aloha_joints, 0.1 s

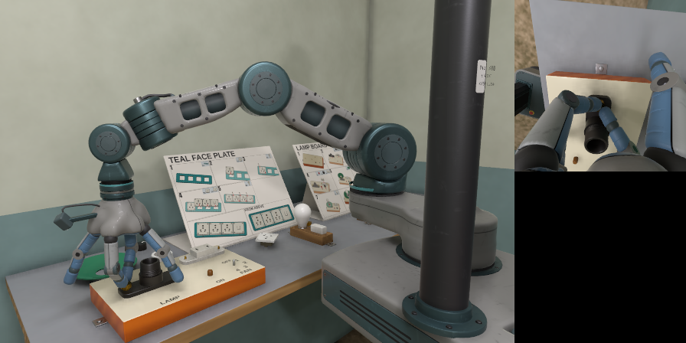R joints 0 -74 55 60 0 65 98, 371 491 72, 0 0 -100, 91 -41 0, 2, tips 0 -10 154, 103 0 153, 0 11 154, -103 0 153. Torso joints 590. Base. Camera -325 525 374, 90 -41 -15, -42 -91 -2
[0.000, -1.283, 0.959, 1.049, 0.000, 1.128, 1.710, 0.01, 0.000, -0.010, 0.154, 0.103, 0.000, 0.153, 0.000, 0.011, 0.154, -0.103, 0.000, 0.153, 0.590, 0.000, 0.000, 0.000]

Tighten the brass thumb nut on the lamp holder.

[-0.001, -1.282, 0.961, 1.051, -0.001, 1.130, 1.710, 0.14, 0.000, -0.022, 0.158, 0.122, 0.000, 0.140, 0.000, 0.022, 0.158, -0.119, 0.000, 0.142, 0.590, 0.000, 0.000, 0.000]
